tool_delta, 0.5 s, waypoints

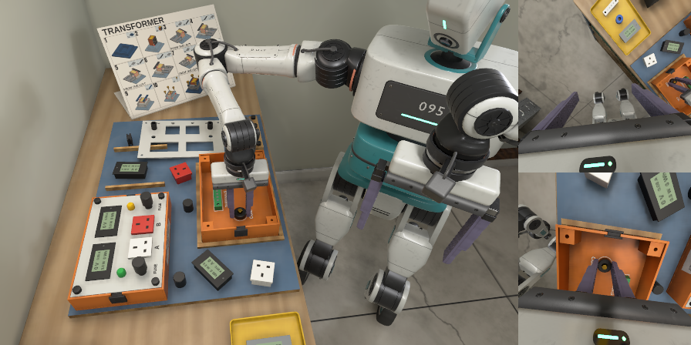R -23 737 571, 0 100 0, -99 0 -13, 31. L 255 477 326, 0 100 0, -89 0 45, 128. Base. Camera 771, 3 72 70, 100 -4 0

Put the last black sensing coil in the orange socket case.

R500500500500500499512 B500500500
